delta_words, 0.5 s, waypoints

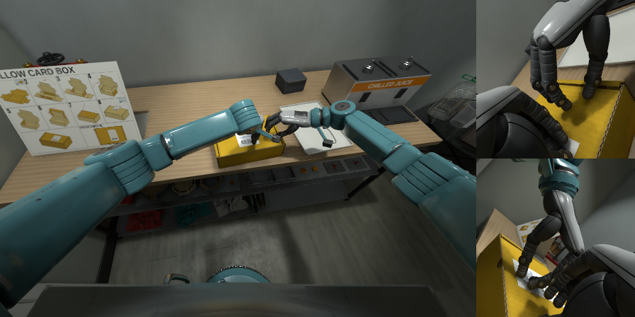R 124 472 453, -52 85 13, -82 -53 20, 20, tips 15 28 125, 22 63 125, 4 64 126. L 62 482 431, 1 100 3, -28 3 -96, 7, tips 15 -36 124, 21 -59 125, 4 -58 125. Base. Head 0 54. Camera 1329, 0 81 58, 100 0 0

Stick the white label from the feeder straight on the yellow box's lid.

R away 1 tipaway 0 open 6t498494500i500499500 L down 5 near 1 tipaway 0 open 5t501505501i500500500m500500500
